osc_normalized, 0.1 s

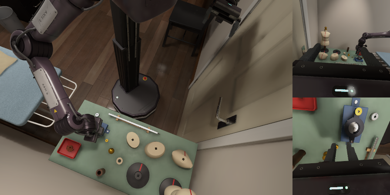R 279 -483 89, 0 0 -100, -65 76 0, 28. L 326 149 483, 40 -91 -7, -91 -41 10, 110. Base. Camera 500 -417 886, -26 31 -92, 63 77 8

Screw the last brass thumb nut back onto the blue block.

[0.042, 0.009, -0.010, -0.003, 0.002, 0.299, 0.50, 0.000, 0.000, 0.000, 0.000, 0.000, 0.000, -1.00, 0.000, 0.000, 0.000]
